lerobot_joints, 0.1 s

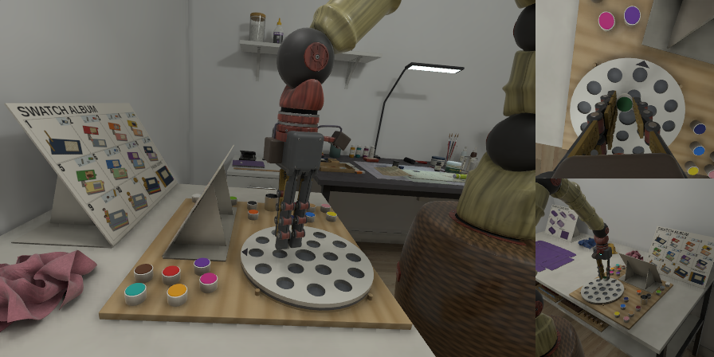R joints -37 9 28 100 -1 42 -3, 445 311 86, 1 -1 -100, 66 -75 1, 26. Torso joints 134. Base. Camera 334 701 299, 35 -89 -28, -92 -38 8
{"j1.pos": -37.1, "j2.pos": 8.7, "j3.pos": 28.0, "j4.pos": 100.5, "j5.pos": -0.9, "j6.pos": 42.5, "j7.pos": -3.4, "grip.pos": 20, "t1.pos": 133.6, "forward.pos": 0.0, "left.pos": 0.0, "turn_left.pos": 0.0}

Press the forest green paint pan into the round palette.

{"j1.pos": -41.7, "j2.pos": 10.0, "j3.pos": 27.9, "j4.pos": 99.0, "j5.pos": -0.3, "j6.pos": 42.5, "j7.pos": -0.8, "grip.pos": 13, "t1.pos": 133.6, "forward.pos": 0.0, "left.pos": 0.0, "turn_left.pos": 0.0}
